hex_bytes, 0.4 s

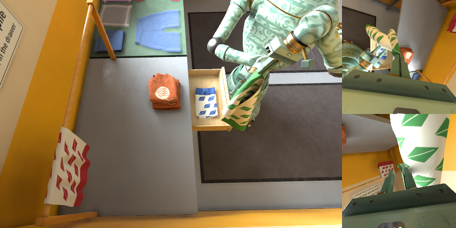R 311 838 481, -66 28 -69, 72 0 -69, 27. L 329 592 443, -42 90 -11, -91 -42 2, 2. Base. Camera 1896, -1 91 41, 100 1 0

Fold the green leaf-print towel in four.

8067F48E6800800800C00800800800800800800F7F800800800
